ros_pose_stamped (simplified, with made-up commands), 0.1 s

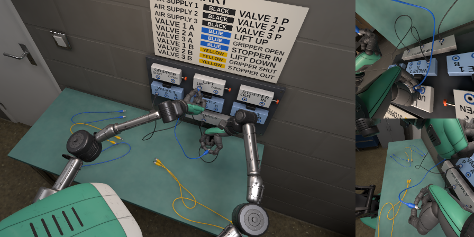R 529 -206 224, -59 3 -81, 45 84 -30, 2, tips 18 34 106, 19 57 107, 7 45 64, -10 43 56, -22 41 51. L 715 -98 341, 100 -2 1, 0 58 81, 1, tips 13 -34 125, 24 -53 126, 6 -48 124, -10 -40 62, -21 -39 56. Base. Camera 40 -258 1104, 56 20 -80, 33 -94 -1
right_pose: {position: {x: 0.5293, y: -0.2055, z: 0.2239}, orientation: {x: -0.272, y: -0.911, z: 0.075, w: 0.301}}
right_gripper: {position: 0.0021}
right_thumb: {thumb_x: 0.0181, thumb_y: 0.0339, thumb_z: 0.1062}
right_index: {index_x: 0.0187, index_y: 0.0569, index_z: 0.1071}
right_middle: {middle_x: 0.0066, middle_y: 0.0450, middle_z: 0.0635}
right_ring: {ring_x: -0.0105, ring_y: 0.0425, ring_z: 0.0563}
right_little: {little_x: -0.0218, little_y: 0.0414, little_z: 0.0511}
left_pose: {position: {x: 0.7147, y: -0.0981, z: 0.3410}, orientation: {x: 0.326, y: 0.624, z: 0.319, w: 0.635}}
left_gripper: {position: 0.0008}
left_thumb: {thumb_x: 0.0127, thumb_y: -0.0344, thumb_z: 0.1246}
left_index: {index_x: 0.0240, index_y: -0.0525, index_z: 0.1259}
left_middle: {middle_x: 0.0057, middle_y: -0.0479, middle_z: 0.1238}
left_ring: {ring_x: -0.0098, ring_y: -0.0403, ring_z: 0.0619}
left_little: {little_x: -0.0209, little_y: -0.0393, little_z: 0.0557}
base: {forward: 0.0000, left: 0.0000, turn_left: 0.000}

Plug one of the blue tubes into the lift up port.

right_pose: {position: {x: 0.5315, y: -0.2058, z: 0.2226}, orientation: {x: -0.272, y: -0.911, z: 0.076, w: 0.302}}
right_gripper: {position: 0.0002}
right_thumb: {thumb_x: 0.0178, thumb_y: 0.0359, thumb_z: 0.1051}
right_index: {index_x: 0.0195, index_y: 0.0530, index_z: 0.1047}
right_middle: {middle_x: 0.0067, middle_y: 0.0451, middle_z: 0.0635}
right_ring: {ring_x: -0.0107, ring_y: 0.0428, ring_z: 0.0561}
right_little: {little_x: -0.0211, little_y: 0.0406, little_z: 0.0517}
left_pose: {position: {x: 0.7261, y: -0.0965, z: 0.3374}, orientation: {x: 0.325, y: 0.630, z: 0.319, w: 0.629}}
left_gripper: {position: 0.0005}
left_thumb: {thumb_x: 0.0157, thumb_y: -0.0434, thumb_z: 0.1226}
left_index: {index_x: 0.0224, index_y: -0.0469, index_z: 0.1240}
left_middle: {middle_x: 0.0058, middle_y: -0.0463, middle_z: 0.1239}
left_ring: {ring_x: -0.0099, ring_y: -0.0413, ring_z: 0.0606}
left_little: {little_x: -0.0209, little_y: -0.0403, little_z: 0.0547}
